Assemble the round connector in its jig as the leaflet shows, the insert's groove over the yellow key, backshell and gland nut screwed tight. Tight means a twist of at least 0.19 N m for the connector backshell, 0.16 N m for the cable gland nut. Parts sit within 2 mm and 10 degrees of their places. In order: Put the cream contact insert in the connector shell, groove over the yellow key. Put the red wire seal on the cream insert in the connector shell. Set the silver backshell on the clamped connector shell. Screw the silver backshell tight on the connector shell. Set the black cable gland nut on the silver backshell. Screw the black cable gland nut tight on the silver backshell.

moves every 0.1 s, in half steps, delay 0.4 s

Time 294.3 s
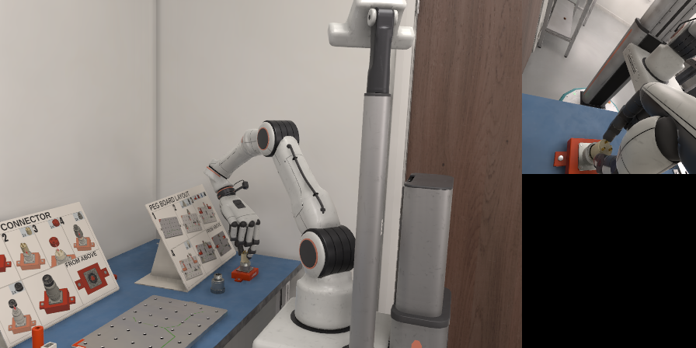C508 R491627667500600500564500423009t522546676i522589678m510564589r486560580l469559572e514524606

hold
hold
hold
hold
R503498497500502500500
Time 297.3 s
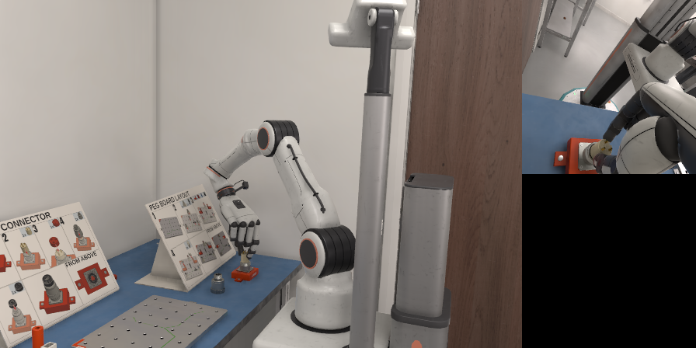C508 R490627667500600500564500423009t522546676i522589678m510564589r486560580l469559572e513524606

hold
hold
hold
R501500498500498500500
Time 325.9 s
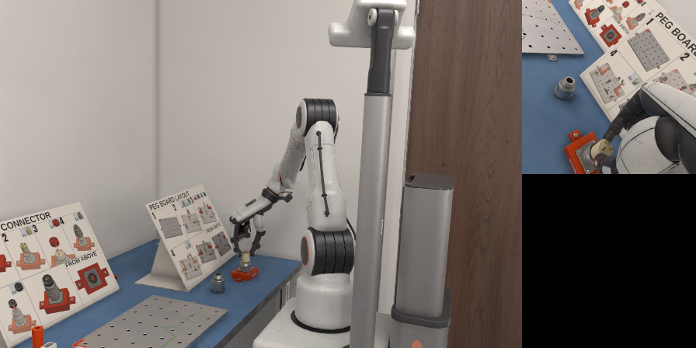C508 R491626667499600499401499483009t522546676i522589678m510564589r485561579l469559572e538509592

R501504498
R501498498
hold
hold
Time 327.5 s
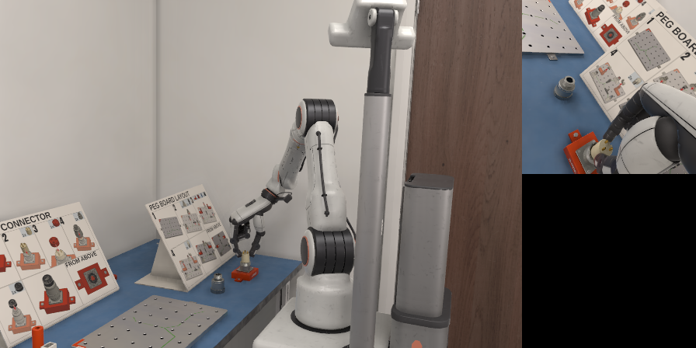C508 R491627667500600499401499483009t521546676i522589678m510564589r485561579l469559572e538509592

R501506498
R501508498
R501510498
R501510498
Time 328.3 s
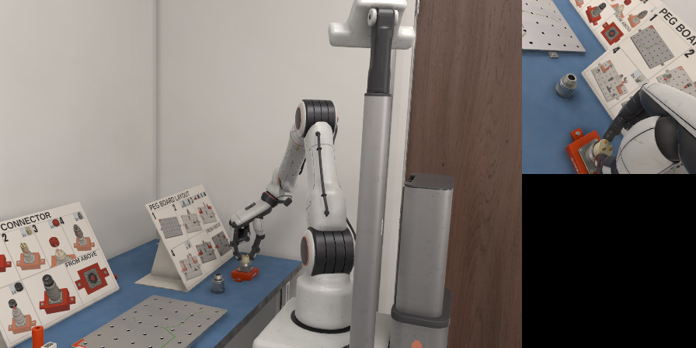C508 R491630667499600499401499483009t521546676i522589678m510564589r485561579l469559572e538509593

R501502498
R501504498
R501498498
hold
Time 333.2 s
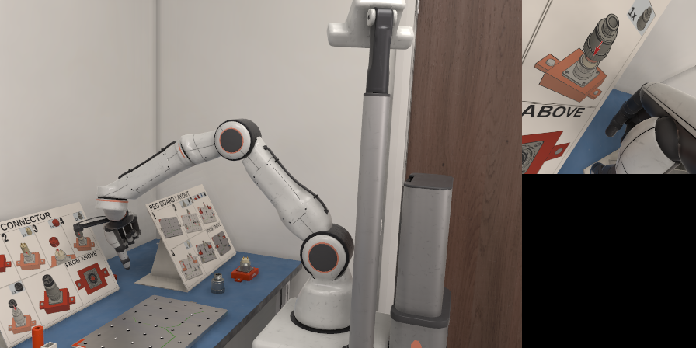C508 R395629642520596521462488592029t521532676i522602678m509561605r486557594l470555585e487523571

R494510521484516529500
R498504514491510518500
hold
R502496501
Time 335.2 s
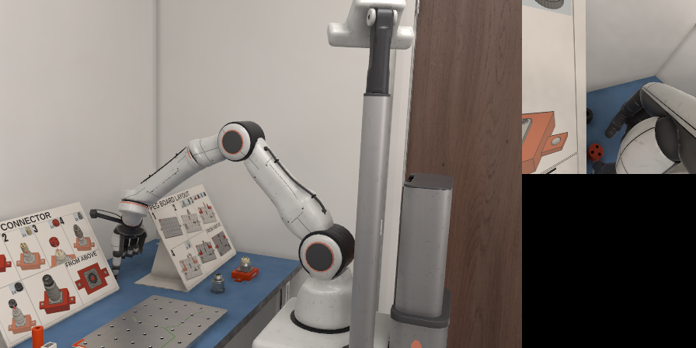C508 R385639651481598499479497598023t521535676i522599678m509561605r486557594l470555585e489525581

R502500499t500503500i500495500
Rt500503500i500495500
Rt500503500i501495500
Rt500503500i501494500
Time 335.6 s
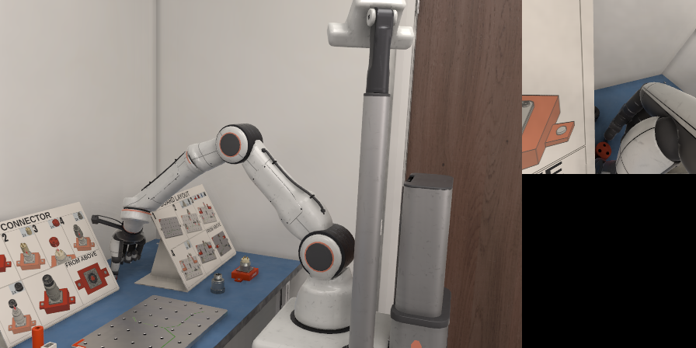C508 R384643651478597499478496597018t521539676i522594678m509561605r486557594l470555585e488526582

Rt500501500i500498499
Rt500506499i500494498m500500498r500501498l501500498
R502500501t501511497i501490496m500500495r500500496l501501496
Rt501512497i502489497r500500496
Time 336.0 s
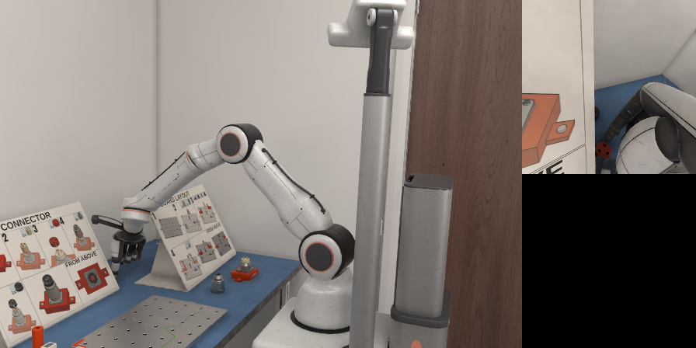C508 R384643651478597499478496597012t522542676i522588679m509561605r486557594l470555585e488526582

Rt501513497i502489497m500500495r500500496l501501496
R502498501500500500500m500500496r500500496l501501497
Rm500500496r500501496l501501497
Rt500510497i501490497m500500496r500501496l500501497
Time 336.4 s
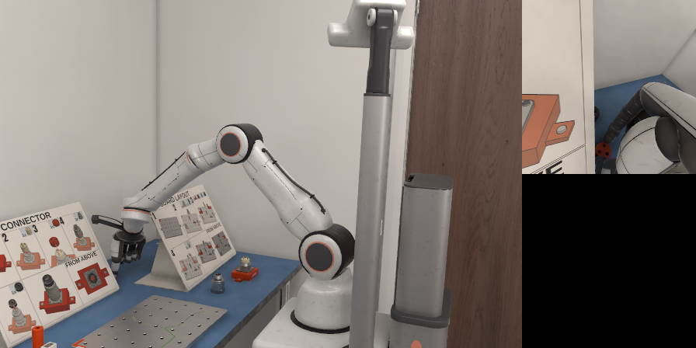C508 R384643651478597499478496597010t522542676i522586678m509562601r486557591l470556582e488526582

Rt500506498i500494498m500500496r500501496l500500497
Rt500505499i500495499m500500496r500501496l500501497
Rm500501497l500501498
Rm500501499r499502499
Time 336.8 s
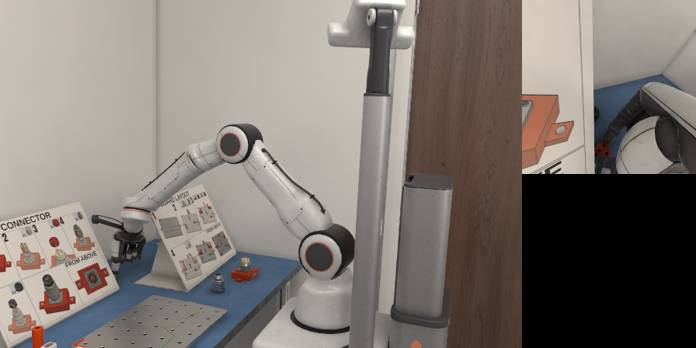C508 R384643651478597498478497597010t522543676i522586678m509562597r486557587l470557578e488526582

hold
hold
hold
Rt500503499i500497499
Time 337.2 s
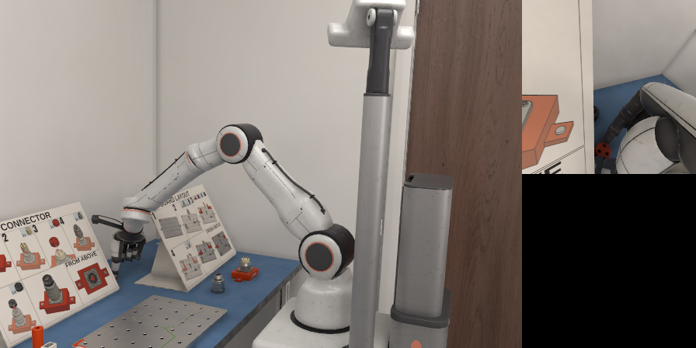C508 R384643651478597498478496597011t522542677i522587678m509563592r486559582l469559574e488526582

Rt500499500i500499500
Ri500501500
Rt500498500i500502500
Rt500498500i500502500
Rt500497500i499503500
Rt500495500i499506500m500498504r500498504l500499502
Rt500495500m500499507r500498506
Rt500495500r500499506l501497505
Rm499501506r500501505l501498505
R502500501m499502505r500501504l500499503
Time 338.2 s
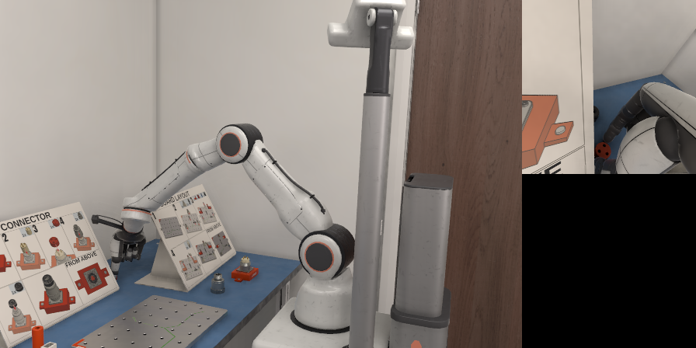C508 R384643651478597498478496597016t522539676i522591678m509563592r486560582l469559574e488526582

Rt499499501m500500503r500500503l500500502
R502502501m500500503r500499502l501500502
R502504499t499500501r500499502l501500502
R502506499t499501500m500500503r500499502l501500503
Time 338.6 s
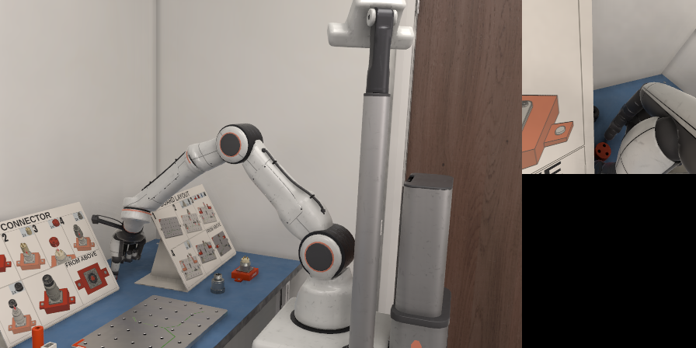C508 R384643651478597498478496597023t522535676i521596678m509562601r486558590l469556580e488526582

hold
R502506501
hold
Rt499501500
Rt500506500i500493500
hold
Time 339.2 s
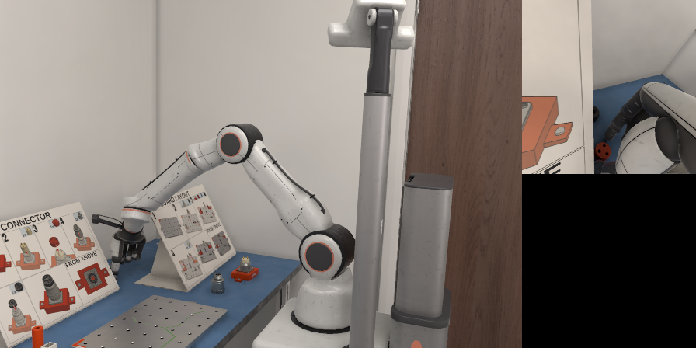C508 R384643651478597498478497597022t521535677i521596678m509562605r486557594l470556584e488526582

Rt500507500i501493500
Rt500507500i501493500
Rt500507499i501493499
Rt499504499i500498499
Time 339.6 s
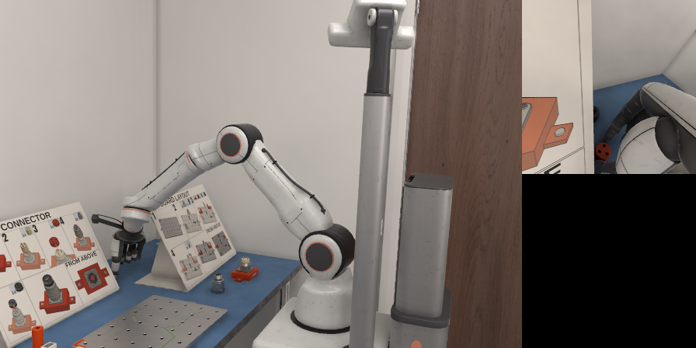C508 R384643651478597498478497597018t521537677i521590679m509562606r486557594l470556584e488526582

Rt500507498i501494498m500500499r500500499
Rt500512497i501490497m500499495r500500496l500500497
Rt501516496i502486496l501500496
Rt500515496i502487496m500500495r500500496l501501496
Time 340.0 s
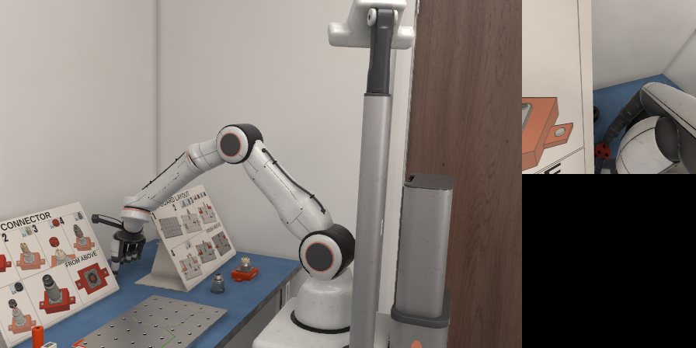C508 R384643651478597498478497597012t522540677i522586679m509562606r486557594l470556584e488526582

Rm500500495r500500496l501501496
R507496498504498495500r500500496
R515482492508496488500m500500496r500501496l500501497
R520472487514494481500m500500496r500501496l500501497
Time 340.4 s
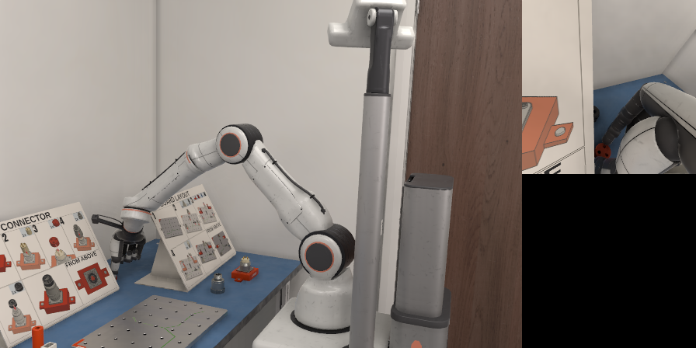C508 R384643651478597498478497597011t522541677i522584678m509562601r486557590l470556580e488526582

R525470484518492474500
R531476480522490467500t501514497m500500496r500501496l500501497
R535474472526490462500
R539472457526490460500m500501497r499502498l500501498
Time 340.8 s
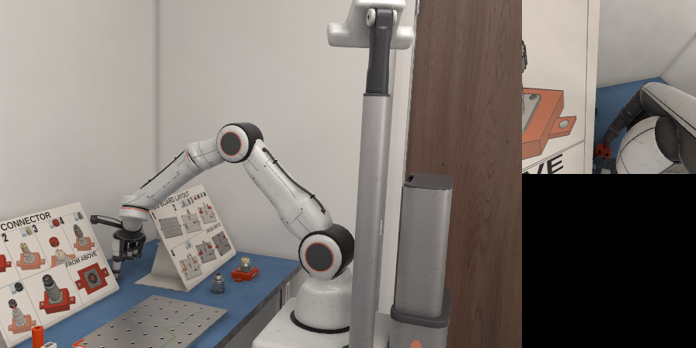C508 R386641650484599501475495597010t522542677i522584678m510562596r486557585l470557577e488526581

R544472433529490458500
R547472414531492465500m499502498r499502499
R551474394530494473500
R561472395524506488500
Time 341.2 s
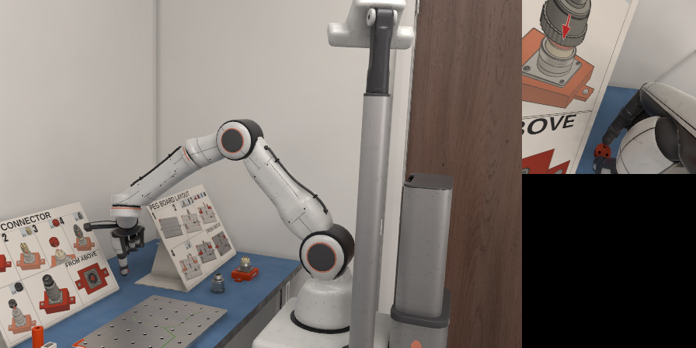C508 R394635646508598518466486593010t522542677i522584678m510562592r486558581l469559573e488523575

R576468409517526507500
R584468432506542523500
R582472455498550530500
R579476477495554534500
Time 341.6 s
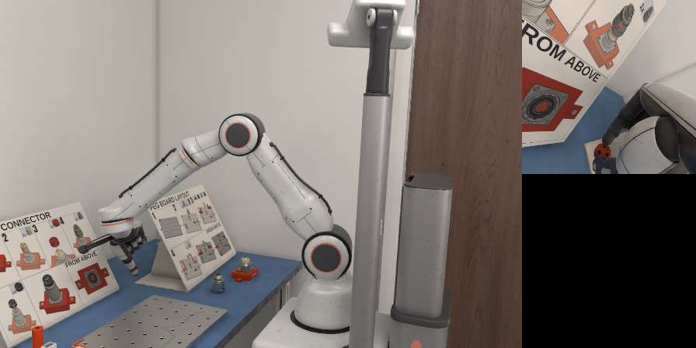C508 R406629627526588540457474586012t522542677i522584678m509564589r485560580l469559573e490519563

R579480491493558531500
R581484508492560529500
R580486525493562525500
R581488544494564521500
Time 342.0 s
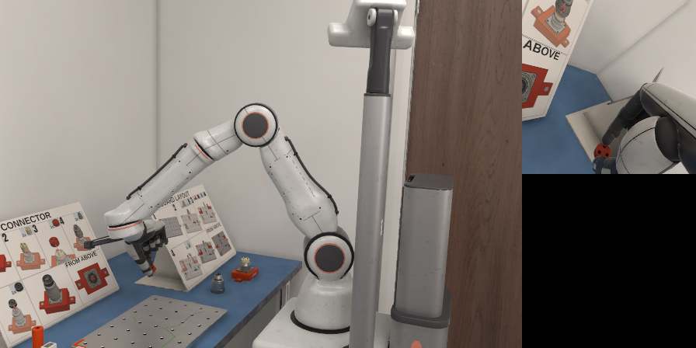C508 R423622614520591537491464593012t522542677i522584678m509565589r485560580l469559573e498512555

R585492560495566519500
R586494570495564517500
R581494573498564514500
R577496572501566513500
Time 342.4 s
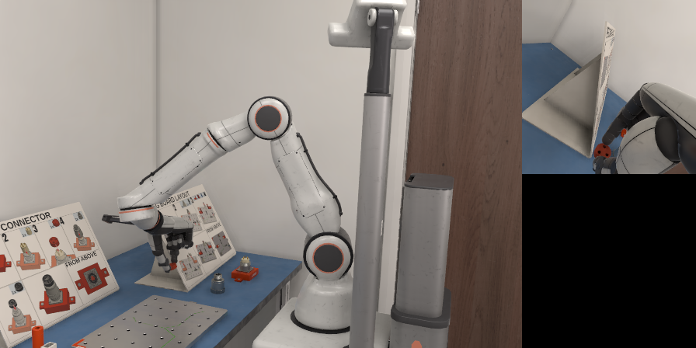C508 R440619617512596525540472587012t522542677i522584678m509565589r485560580l469559573e506508557

R577498574503566511500
R577496574506566510500i501494498r500501499
R577498572506566508500t500503499
R561498557507554506500t499496503i499506504m500497516r500497514l501496512
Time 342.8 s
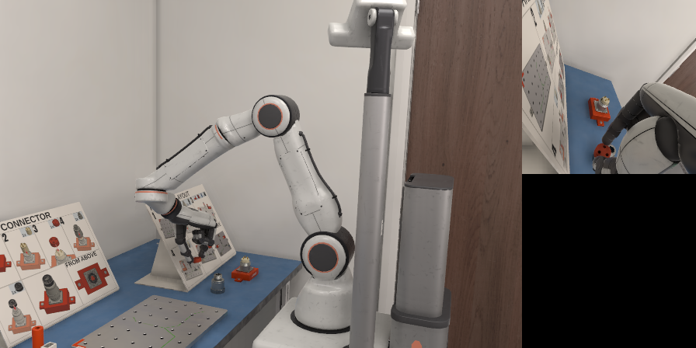C508 R459618633509598517583484553001t522549675i523578676m509564589r485560580l469559573e510507567

R529500529503526503500t499497503
R507498504502506501500t499499502i499502502
Rt500505500i500495500m500501503
Rt500506500
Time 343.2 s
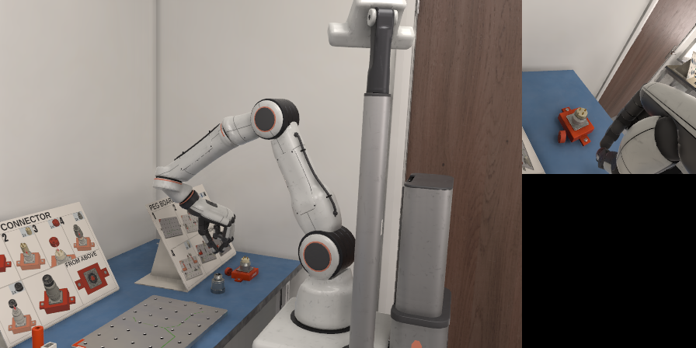C508 R473618647509598516599489513000t522555674i524574675m509564590r486560580l469559573e510509575

R502498499500500500500t500505500
hold
Rt500505498i501493498m500500499r500500499l501501499
Rt501510496i502488496m500500495r500500496l501501496
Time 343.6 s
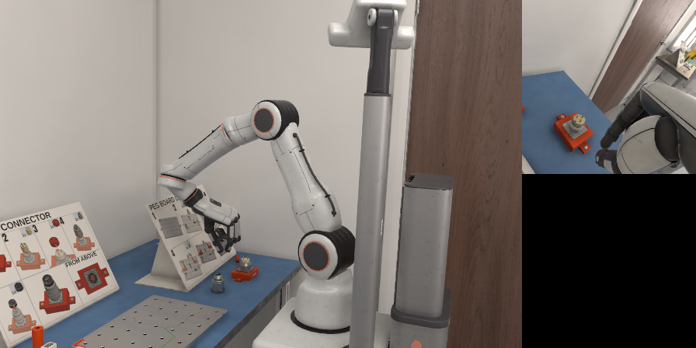C508 R475618649509598516599490506000t522555677i523575679m509562605r486557594l470555585e510510578

Rt501513495i502486495r500500496
Rm500500495r500500496l501501496
Rt501512496m500500496r500500496l501501496
Rm500500496r500501496
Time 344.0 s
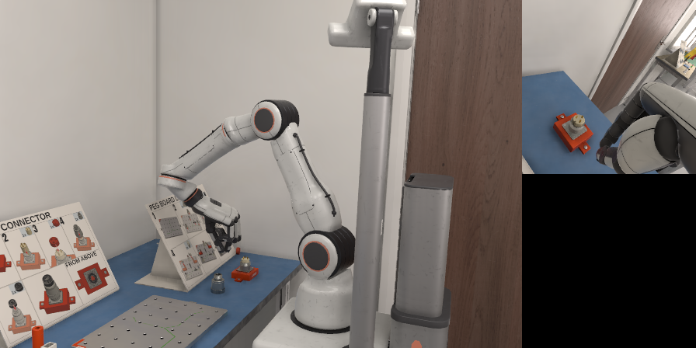C508 R475618648509598516599490506000t521557677i523574678m509562604r486557593l470556584e510510578

Rm500500496r500501496l500501497
Rm500500496r500501496l500501497
Rm500500496r500501496l500501497
R501500502
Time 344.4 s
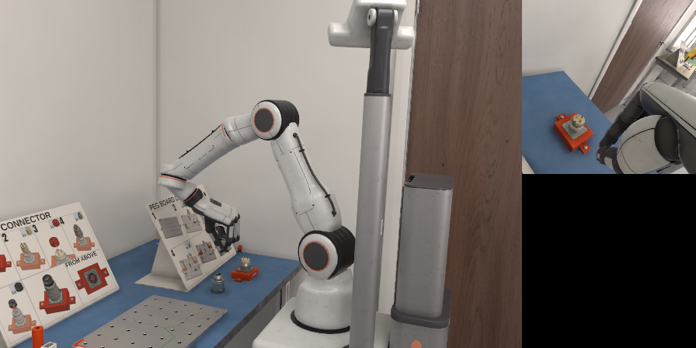C508 R475618648509598516599490506000t521557676i524573678m509562598r486557587l470557578e510510578

R503502518501504502500t501507497i501493497m500500501r500500501l501500501
R506504537503506503500t500497499i499504499m500501505r500499506l501498506
R511506555505510505500t500489500i498513500m500500506l500499504
R515508573506512508500t500489501i498514500m500497507l500498507
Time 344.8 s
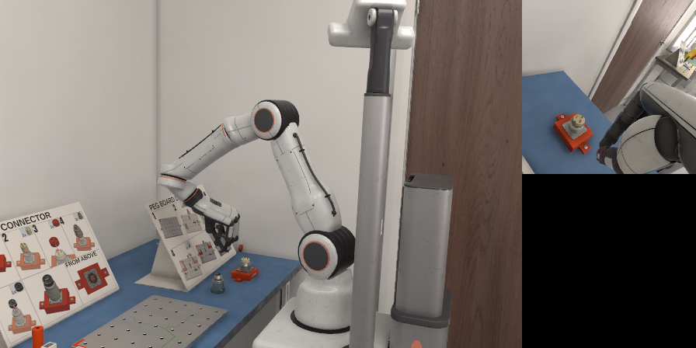C508 R475618649509598516599490506000t521557676i524573678m509562593r486559582l470558574e510510578

R516510590508514509500m500497506r500500503l500499506
R517512601509516511500m500499505r500500503l501498504
R521512610511516512500r500500503l501500502
R523512615513514512500m500501502r500500503
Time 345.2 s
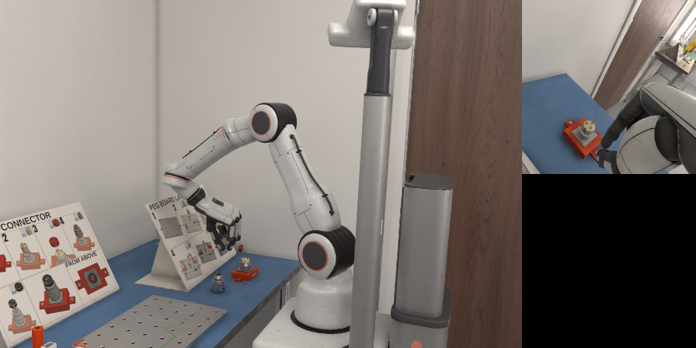C508 R476619658507598518600493500000t521551676i523581678m509562598r486558588l470557579e509512582

R523514615515512513500m500502502
R522514614517510513500
R521514610519510514500
R521512602517508515500
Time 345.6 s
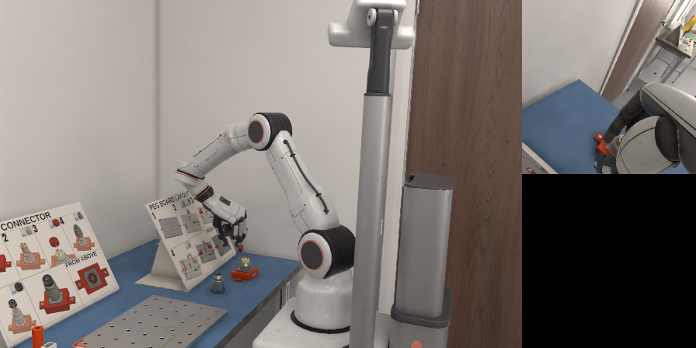C508 R480623685502597525599502486008t521545677i522588678m509561604r486558592l470555585e507521597

R517510592515506515500
R514508577513506512500
R508508560510504507500
R504506545507500504500
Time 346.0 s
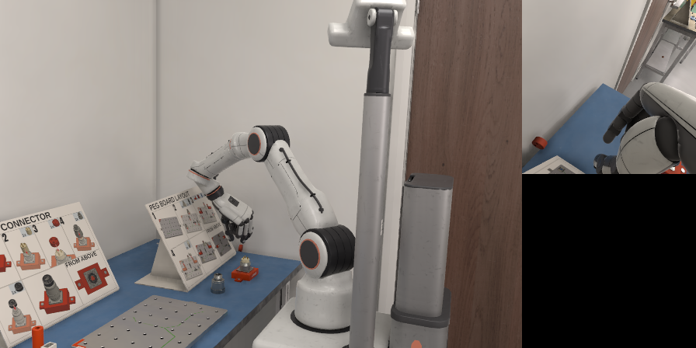C508 R483627711495594535597513478009t521545677i522588678m509562606r486558593l470555585e507530609

R500502523
R498498506504500501500
R499496498
hold
